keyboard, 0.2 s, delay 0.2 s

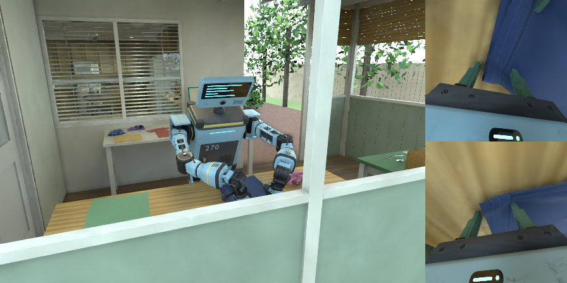R 155 730 1266, 22 96 16, -36 -7 93, 66. L 282 730 1307, -26 96 -3, -36 -7 93, 66. Base. Camera 1547, 0 26 96, 100 2 0

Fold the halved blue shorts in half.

R> a1 r1 w3 i1 x10 L> a1 w3 x12
